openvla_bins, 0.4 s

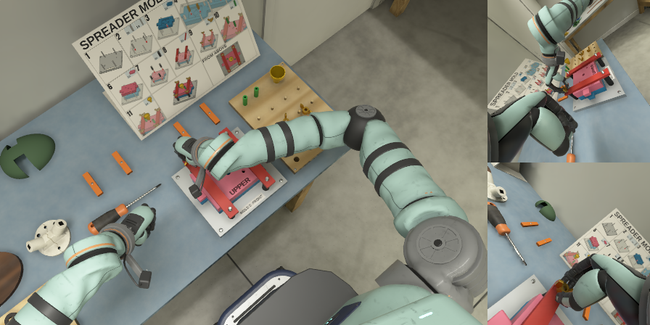R -129 -7 933, -4 33 94, -73 -65 19, 13, tips 12 25 104, 18 50 106, 3 50 105. L -194 135 818, 0 34 94, -33 89 -32, 0, tips 18 -38 67, 14 -40 105, 5 -37 62. Base. Camera 959, 0 -34 -94

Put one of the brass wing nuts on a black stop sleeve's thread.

128 125 120 128 128 128 102 129 119 128 127 139 127 128 138 128 130 123 127 128 128 126 0 128 128 128 128 128 128 128 128 128 128 128 128
